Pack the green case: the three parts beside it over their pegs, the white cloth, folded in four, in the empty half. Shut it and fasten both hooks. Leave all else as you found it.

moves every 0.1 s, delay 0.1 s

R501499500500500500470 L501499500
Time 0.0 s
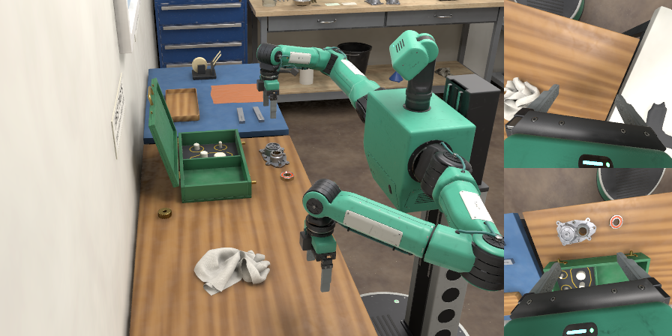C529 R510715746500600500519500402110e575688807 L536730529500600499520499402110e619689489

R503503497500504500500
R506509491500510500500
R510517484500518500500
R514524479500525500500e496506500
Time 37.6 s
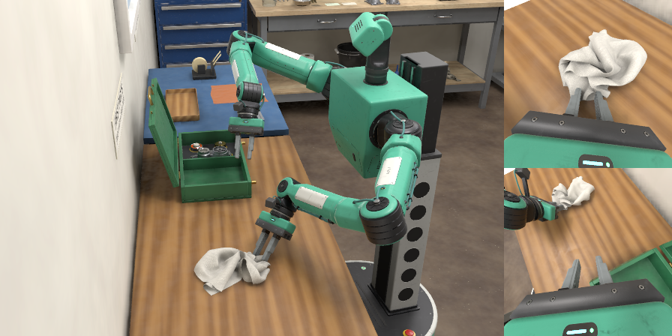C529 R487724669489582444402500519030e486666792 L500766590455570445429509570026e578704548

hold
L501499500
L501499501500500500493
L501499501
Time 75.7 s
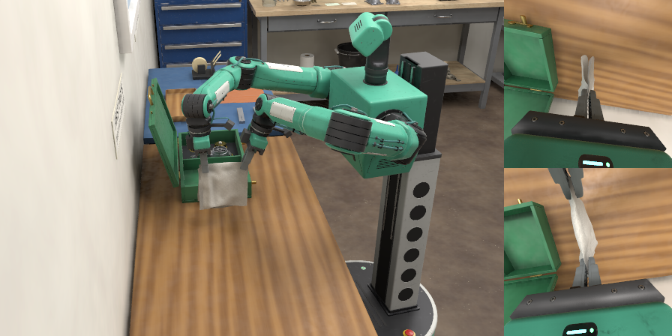C529 R458719647507600501513500401004e484670738 L487718651461592495514500401004e551651576

R488493551 L489493550e469490541
R489497550 L489497550e471491543
R490499550 L490499550
R491500549 L490501549
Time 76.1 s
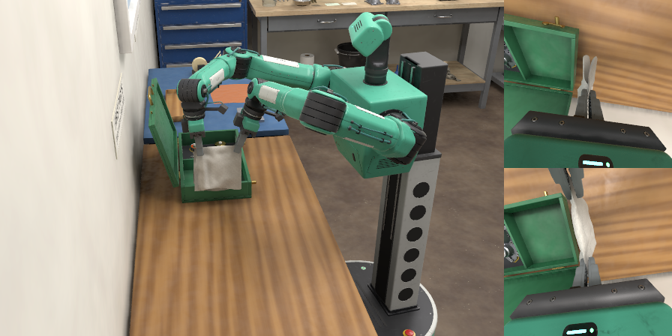C529 R453717666507600501513500401004e481669753 L482715669461592495514500401004e541647589

R491501546 L491501546
R493501537 L493501536
R496500526 L496500525
R499499512 L498499512
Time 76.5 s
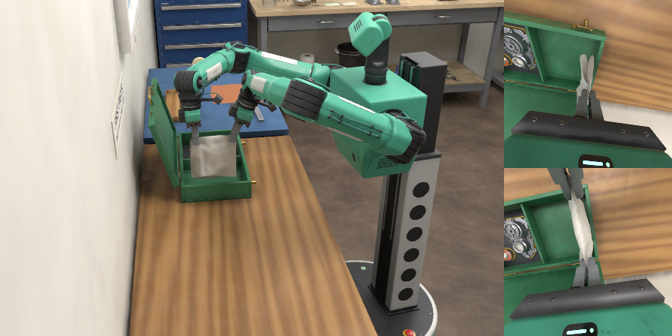C529 R448718685507600500513499401004e481670770 L477716689461592494514500401004e531647606

hold
hold
hold
hold
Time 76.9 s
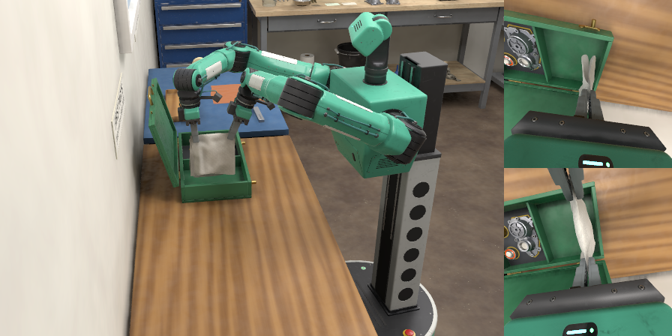C529 R447718688507600501513500401004e481671773 L476716692461592495514500401004e530647609

hold
L502500499
R502500498
hold
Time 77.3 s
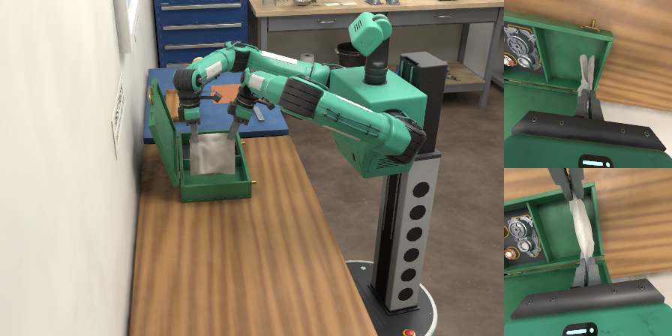C529 R447718688507600501513500401004e481671773 L476716692461592495514500401004e530647609

hold
hold
hold
hold
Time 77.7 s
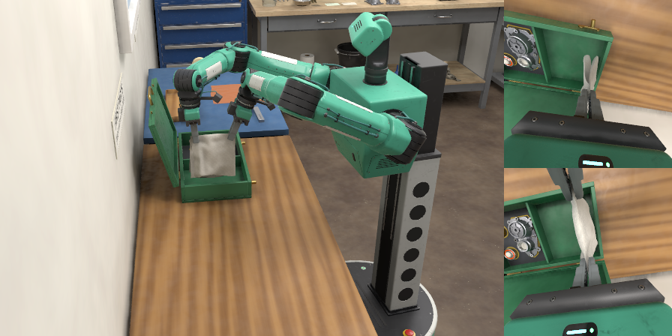C529 R447718688507600501513500401004e481671773 L476716692461592495514500401004e530647609

hold
hold
hold
hold
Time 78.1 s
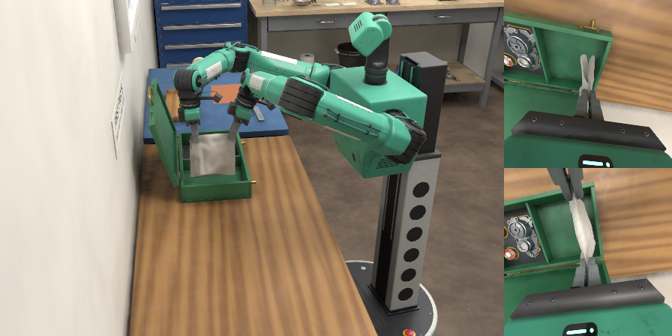C529 R447718688507600501513500401004e481671773 L476716692461592495514500401004e530647609

hold
hold
hold
hold
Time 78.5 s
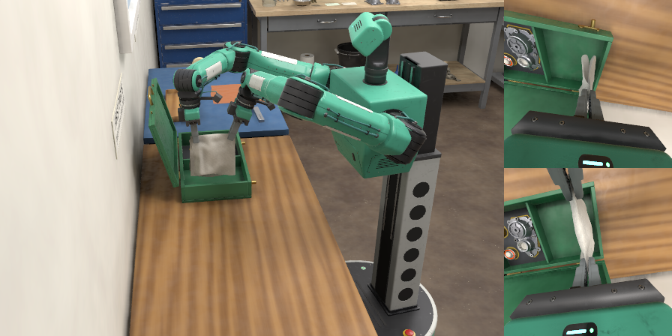C529 R447718688507600501513500401004e481671773 L476716692461592495514500401004e530647609

hold
hold
hold
hold
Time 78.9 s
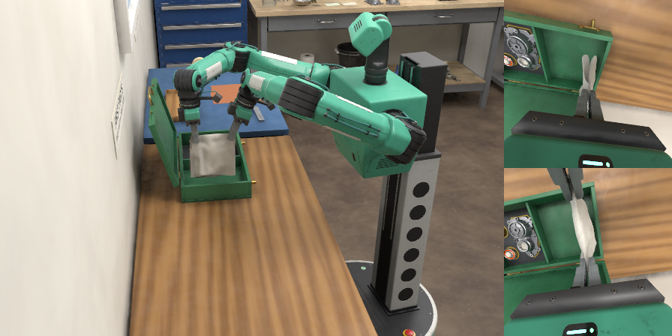C529 R447718688507600501513500401004e481671773 L476716692461592495514500401004e530647609

hold
hold
hold
hold
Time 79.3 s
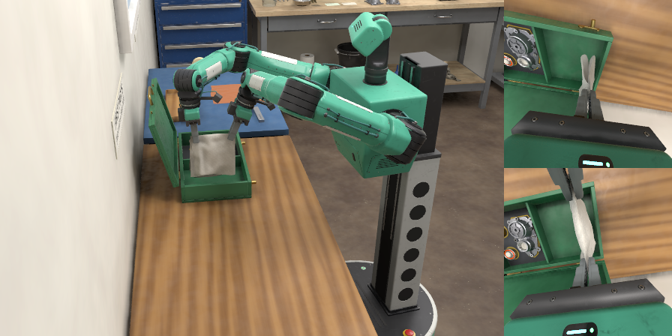C529 R447718688507600501513500401004e481671773 L476716692461592495514500401004e530647609

hold
hold
hold
hold
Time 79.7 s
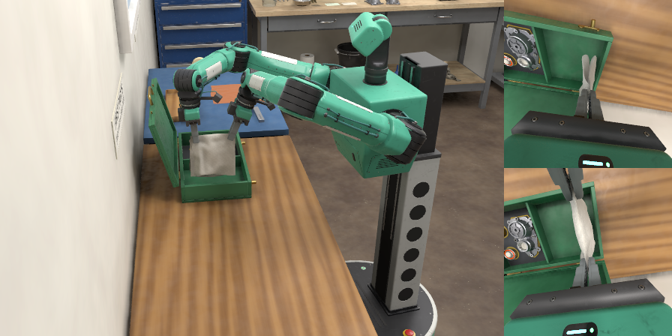C529 R447718688507600501513500401004e481671773 L476716692461592495514500401004e530647609

hold
hold
hold
hold
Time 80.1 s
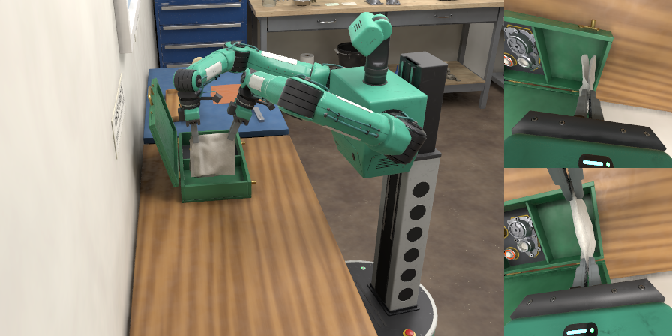C529 R447718688507600501513500401004e481671773 L476716692461592495514500401004e530647609

hold
hold
hold
hold
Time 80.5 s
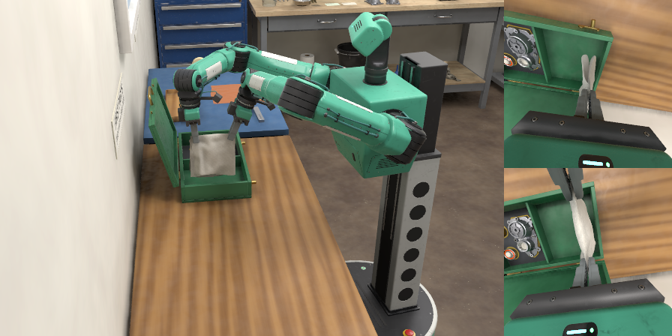C529 R447718688507600501513500401004e481671773 L476716692461592495514500401004e530647609

hold
R501510498501500500500e499502495 L502511497501500500500e498504498
R502522496502500500500 L502523495502500500500
R502532493503500501500 L502532494503500500500
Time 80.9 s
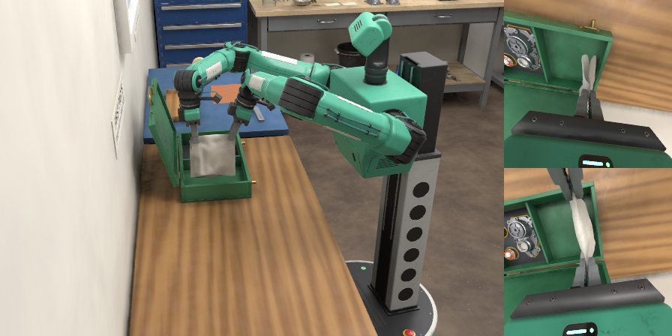C529 R447719688507600501513500401004e481671772 L477718691461592495514501401004e530647609

R501536494503500501500 L502536495503500500500
R501536502503500501500 L501536502503500501500
R500533513503500501500 L500533512503500501500
R499528522503500500500 L500529522503500501500
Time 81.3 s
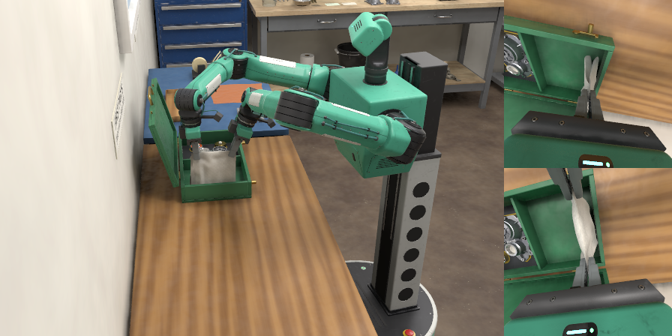C529 R447736687506600507513506401004e479678771 L476735691460592500513506401004e525657607

R498525526503500500500 L499526526503500500500
R498524527503500501500 L498524527504500500500
R498524526503500501500 L498524526504500501500e488517522
R498525526503500500500e501509513 L499524527504500501500
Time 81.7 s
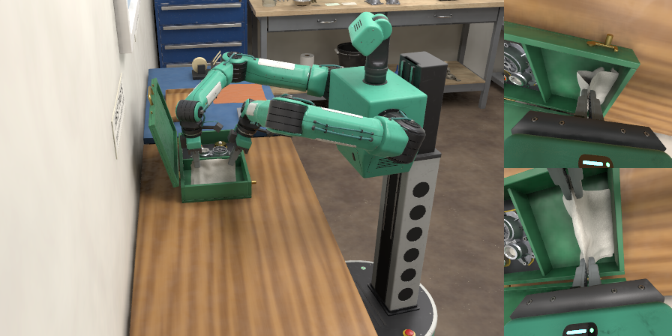C529 R446746696505599510513509401004e479682777 L475745700460592503513509401004e520663614

R498524527504500500500 L499524527503500501500
R498523527 L498524526503500500500
R498523525503499501500 L498523525503500500500
R498521522503500501500 L499520522503500501500
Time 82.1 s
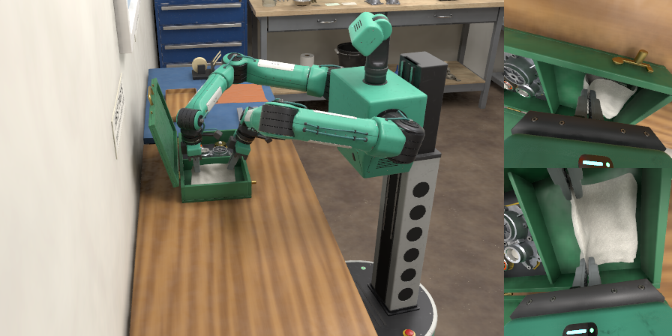C529 R445757708505599515513514402004e480686784 L474756712460591507513514402004e515670624

R499515516503500500500 L500516517503500501500
R500507509 L501508509
hold
hold
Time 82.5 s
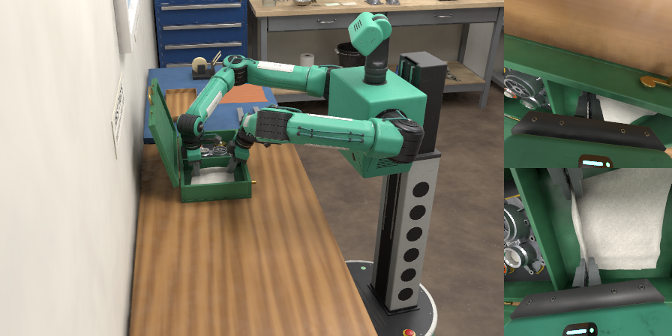C529 R444765716505598518513517402004e480689788 L473763720459590511513517402004e513676630

L501499499
hold
hold
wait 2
R501500499500500501522 L501499499500500500522
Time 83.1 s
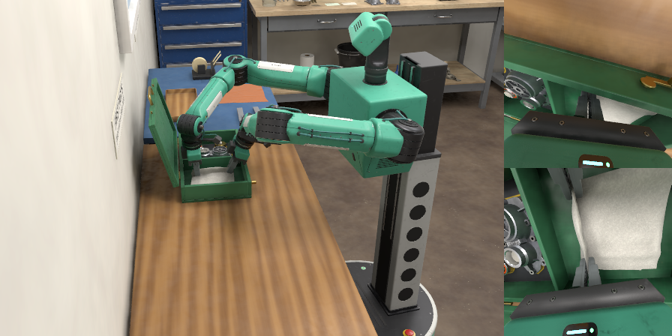C529 R444764715505598518513517402004e480689788 L473763719459590511513517402004e513676630

hold
R501499500
hold
R502495499499500500500 L501496499499500500500
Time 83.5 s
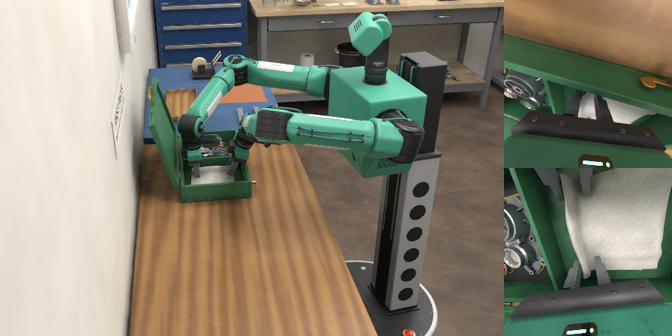C529 R443765716504598518513517402026e480689788 L473763719459591511513517402026e513676630

R502486498496500499500 L501486499496500500500
R501478499493500499493 L501478499493500499493
R501478502491500499500 L501479501491500499500
R501488505492500499493 L501488504491500499500
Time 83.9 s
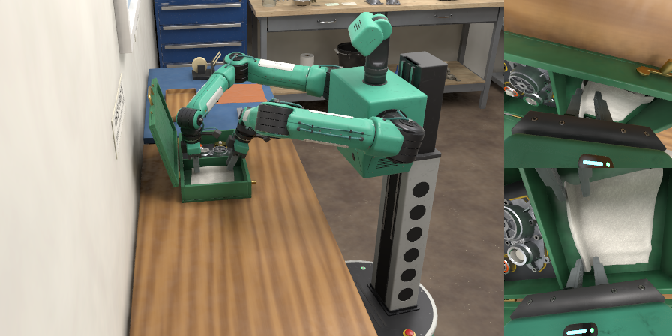C529 R444758716506599509513508401019e482687793 L473756719460592503513508401019e514671634

R500505508494500499500 L500505509494500499494
R499518511496500499500 L499517511496500500500
R499521511497500500500 L499521511497500500500
R500516509498500500500 L500516509498500500500
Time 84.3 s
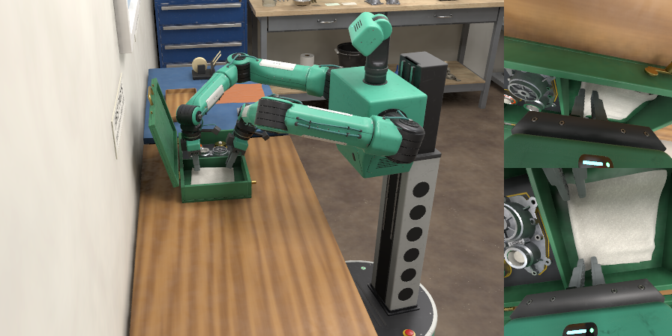C529 R443763720507600502514501401013e484691799 L472761724461592496513501401013e513674643

R501508504 L502508504
L502502500
hold
hold
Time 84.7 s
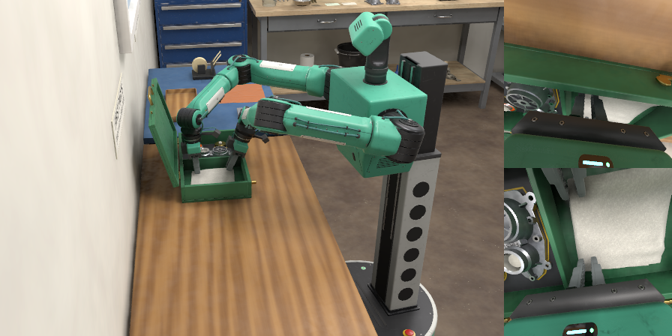C529 R443766721507600501514500401013e484692800 L472764725461592495513500401013e512676645

R501498500
hold
L502498499
R502498499
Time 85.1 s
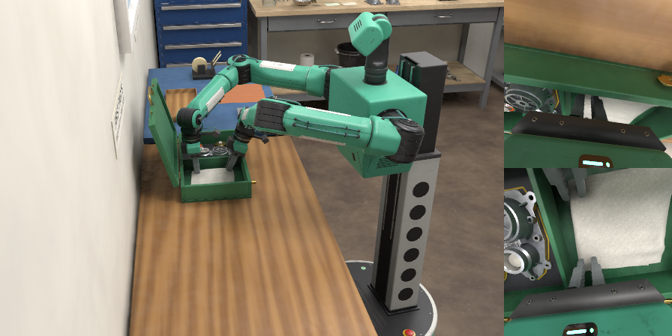C529 R443765721507600501514500401013e484692800 L472764725461592495513500401013e512676645

hold
hold
R501488499 L501488498
R501476498e500487498 L502476497
R502463496 L502463495
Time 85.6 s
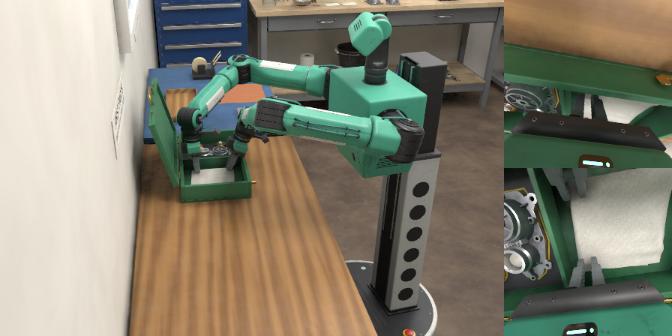C529 R443764721507600501514500401013e484692800 L472762725461592495513500401013e512675644

R502454495500501501527 L504456493500500500517
R500449495499505502500 L511456486500500498500
R499448496499509502500 L521463477500500496500
R496447498499514504500 L531476469501500494500
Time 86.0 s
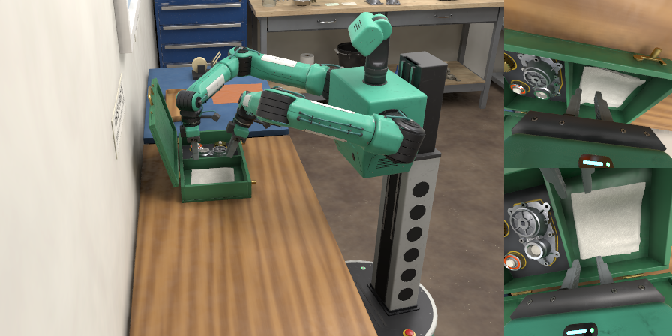C529 R443743719505600500509499400040e486681801 L475743721463593495513500401030e516663635

R494446499498519506500e506475502 L538489464501499492500e508490461
R493447501497523507500 L541497462501499491500e509494461
R493447502497526507500 L542498463501500490500e510497460
R492447503497527507500 L542498463501500490500
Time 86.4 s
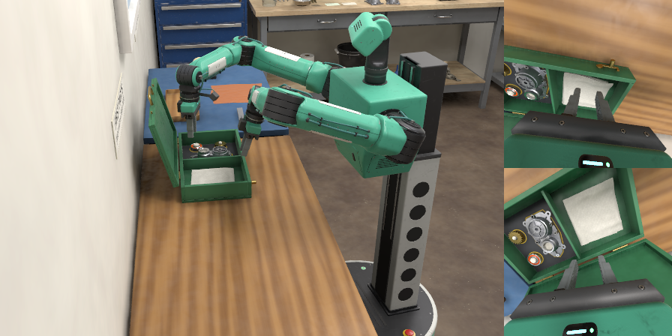C529 R440723719497600496484496401040e488673802 L489739708472596497514501401030e520659622

R491447502497526508500 L542498463501500491500
R490448502497526508500 L540499464500500491500
R488449503496527508500 L537499466500500492500
R483454505495528508500e506478493 L529499474500500493500
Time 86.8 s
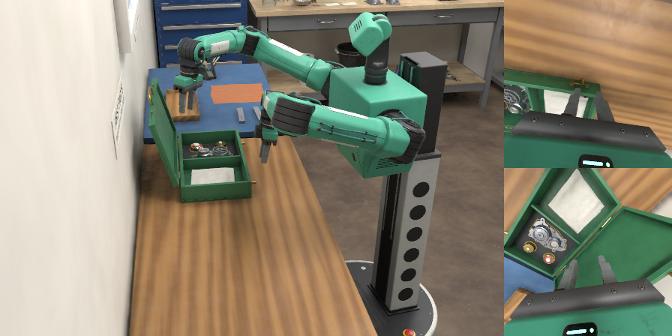C529 R435698721483598495444486418040e492661802 L508738691486599498513500401030e527659601

R478461505493529508500 L521499482500500495500
R471469506492529508500 L511499491
R466477507491528508500
R465482507490527508500 L501500500
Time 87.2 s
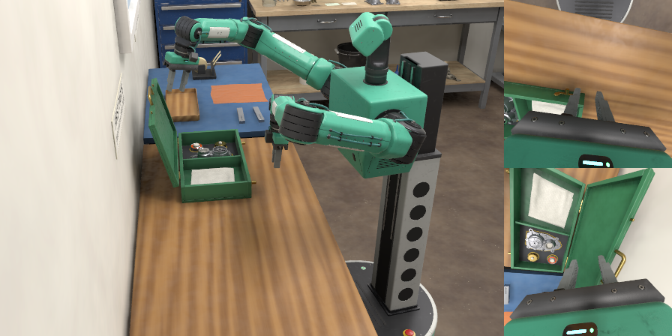C529 R424682723470595494418471451040e493655799 L515738685491600499513500401030e529659596

R467486506491525508500
R474490505493519506500
R483493503495512505500
R492496501497506503500
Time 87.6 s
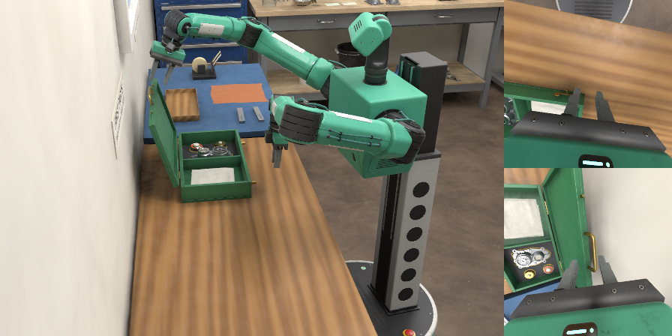C529 R412678726461592494410460482040e493654796 L515738685491600498513500401030e529659596

hold
hold
hold
hold
hold
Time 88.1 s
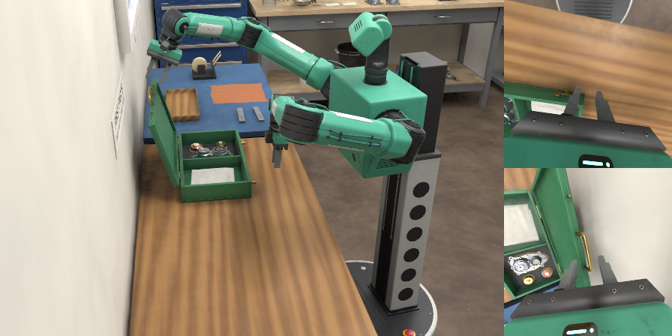C529 R409677726458591494410458488040e492654796 L515738685491600498513500401030e529659596

R502499498 L500500499
hold
hold
hold
R498508499
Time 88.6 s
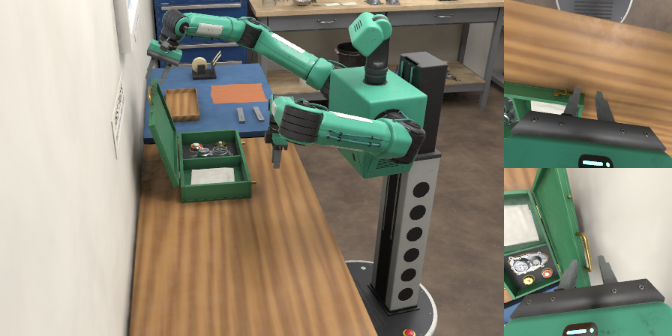C529 R409677726458591494410458488040e492654796 L515738685491600498513500401030e529659596

R494516499
R490522498
R489523498
R491521498
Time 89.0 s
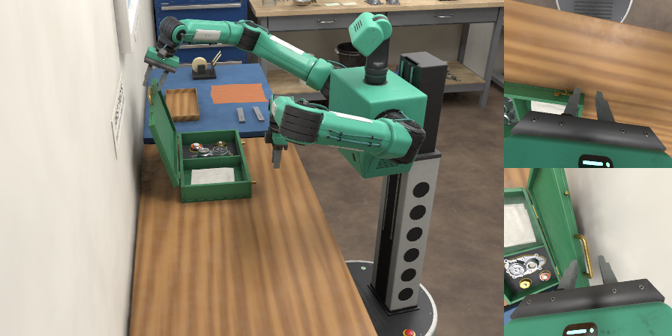C529 R405686725458591494410458488040e490658795 L515738685491600498513500401030e529660596

R494517498
R498509499
hold
hold
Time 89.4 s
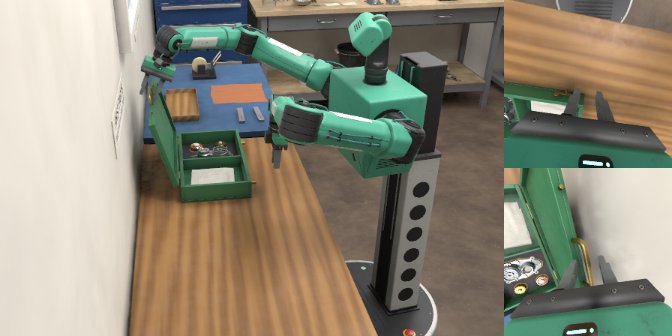C529 R403691725458591494410458488040e489661795 L515738685491600498513500401030e529659596

R501498499500500500496
R501499499
hold
R502499500501500500496
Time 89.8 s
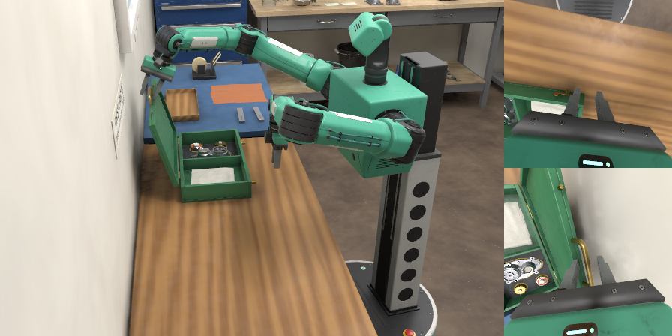C529 R403691725458591494410458488036e489661795 L515738685491600498513500401030e529659596

hold
R502498499500500501496
Re500498498
R501499499500500500496
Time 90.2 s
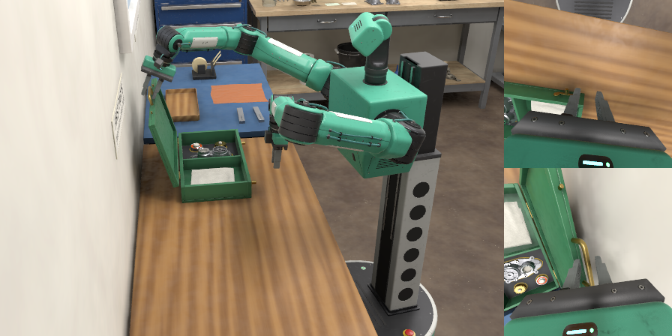C529 R403691725458590494410457487028e489660795 L515738685491600498513500401030e529659596

hold
R502499499500500500496
R502498500
R502498500500500500496
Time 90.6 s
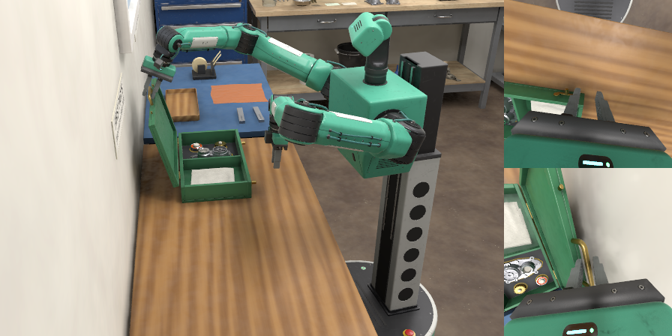C529 R403691725458591494410458487020e489660795 L515738685491600498513500401030e529660596

hold
R501499499500500500496
hold
R502499499500500500497
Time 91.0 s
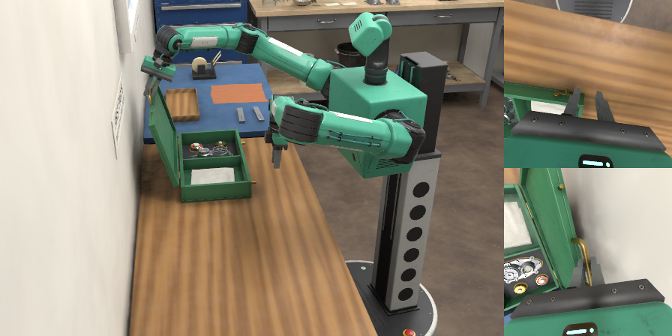C529 R403691725458591494410458488012e489660795 L515738685491600498513500401030e529660596

hold
R501498500500500500497
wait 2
R512496501
R524494502501500498500
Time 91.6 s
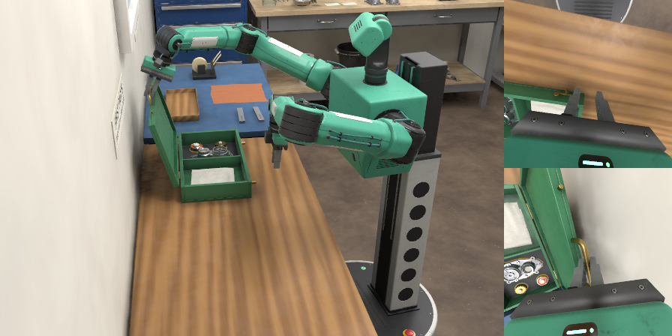C529 R403691725458591494410458488010e489660795 L515738685491600498513500401030e529660596

R538493504501500496500
R546493505501499495506
R549496506501499495500
R550500506501500495500e512497520
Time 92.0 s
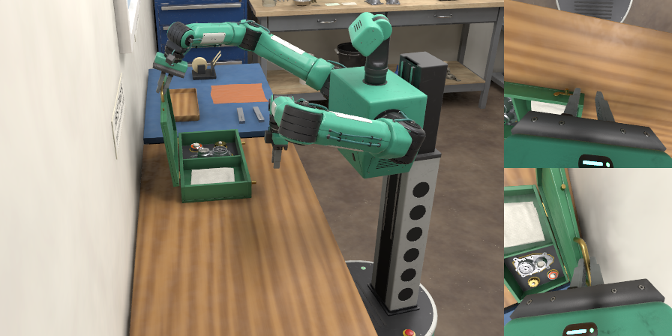C529 R417688727462592494409461488010e493658802 L515738685491600498513500401030e529659596

R550504506501500494500e512497519
R550507506501500494500
R549510506501500494500
R548513506501500494500
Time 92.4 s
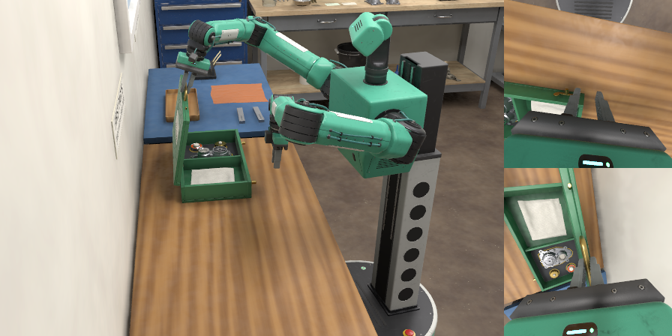C529 R437689729468595495406468488010e499657812 L515738685491600499513500401030e529660596

R547516506501500494500
R546519505501500495500
R544523505501500495500e508507515
R542526505501500494500e507507513
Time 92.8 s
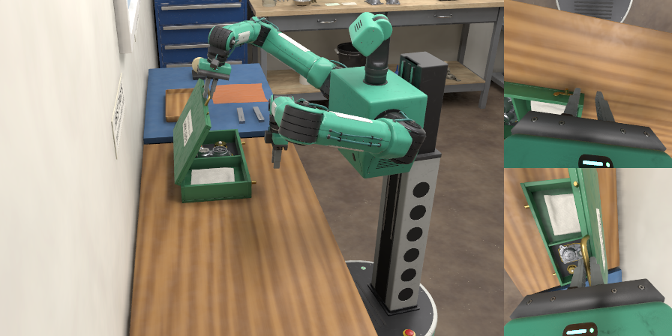C529 R457696732475597497404474487010e503660820 L515738685491600499513500401030e529660596

R539529505501500494500e505510511
R537532504501500494500e503512510
R534535504500500495500e502514508
R532536504500501495500e502514509
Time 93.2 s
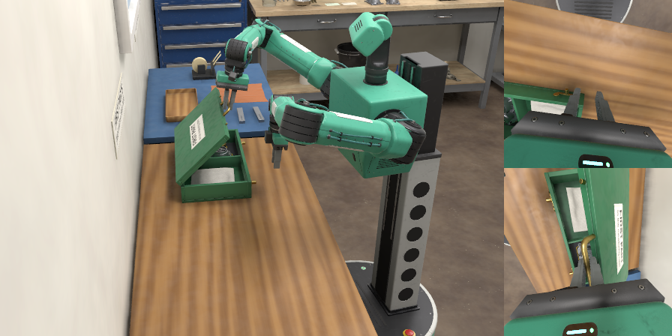C529 R474709734482598498403482486010e506664826 L515738685491600498513500401030e529660596

R529539503501501495500
R526540503501501495500
R522542502500500495500
R519543502500501494500
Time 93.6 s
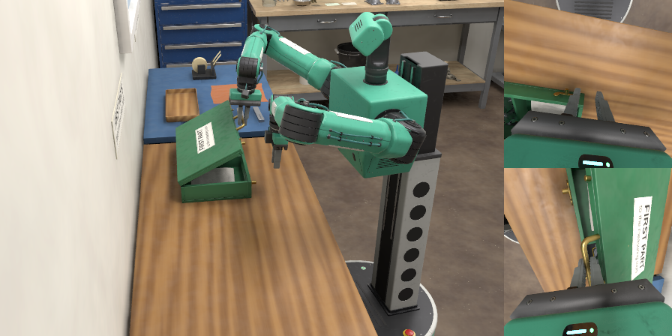C529 R486726736489599499402489486010e506671829 L515738685491600498513500401030e529660596

R515542501500501495500e495515499
R512539501500501496500e495513497
R508531500500501497500
R506524500500501497500
